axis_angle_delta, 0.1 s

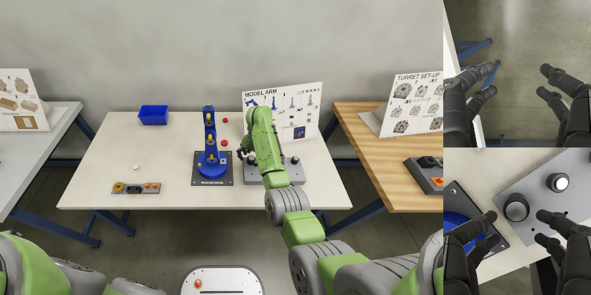R 589 -134 101, -1 0 -100, -50 -86 0, 50, tips 19 -33 147, 18 33 147, -18 33 146, -18 -33 147. L 186 604 202, 0 -1 -100, -100 0 0, 58, tips 18 37 146, 18 -37 147, -18 -37 147, -18 37 147. Base. Head 0 52. Camera 108 1 804, 61 0 -79, -1 -100 0

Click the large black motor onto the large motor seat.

right position: 0.0 0.0 -1.5; rotation: 0.01 -1.00 0.01 0.3; thumb: 0.0 0.0 0.0; index: 0.0 0.0 0.0; middle: 0.0 0.0 0.0; ring: 0.0 0.0 0.0
left position: 0.0 0.0 0.0; rotation: 0.76 -0.65 -0.03 0.1; gripper: 5.8; thumb: 0.0 0.0 0.0; index: 0.0 0.0 0.0; middle: 0.0 0.0 0.0; ring: 0.0 0.0 0.0
base: 0.0 0.0 0.0
